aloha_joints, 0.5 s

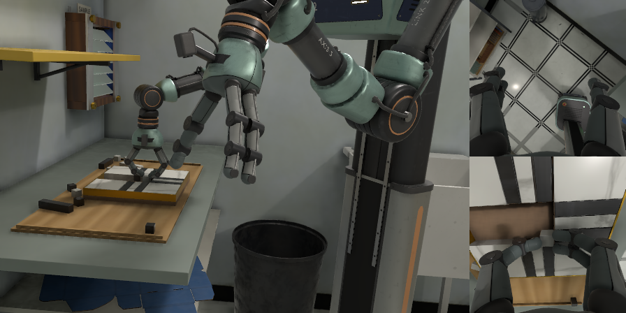R joints -14 42 86 43 -73 -148, 339 -487 54, 0 0 -100, -82 57 0, 14, tips 0 -17 130, 12 14 131, -12 14 131. L joints 16 -7 110 -17 -104 83, 546 243 289, 36 16 -92, 3 -99 -16, 126, tips 0 75 145, 12 -74 147, -12 -74 147. Torso joints 912. Base. Camera 783 674 410, -53 -82 -22, -85 53 6
[0.282, -0.126, 1.921, -0.292, -1.819, 1.456, 1.00, 0.000, 0.075, 0.145, 0.012, -0.074, 0.147, -0.012, -0.074, 0.147, -0.240, 0.730, 1.499, 0.747, -1.275, -2.589, 0.11, 0.000, -0.017, 0.130, 0.012, 0.014, 0.131, -0.012, 0.014, 0.131, 0.912, 0.000, 0.000, 0.000]

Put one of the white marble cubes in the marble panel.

[0.282, -0.126, 1.921, -0.293, -1.819, 1.455, 1.00, 0.000, 0.075, 0.145, 0.012, -0.074, 0.147, -0.012, -0.074, 0.147, -0.219, 0.690, 1.458, 0.712, -1.261, -2.614, 0.00, 0.000, -0.015, 0.129, 0.012, 0.012, 0.130, -0.012, 0.012, 0.130, 0.912, 0.000, 0.000, 0.000]
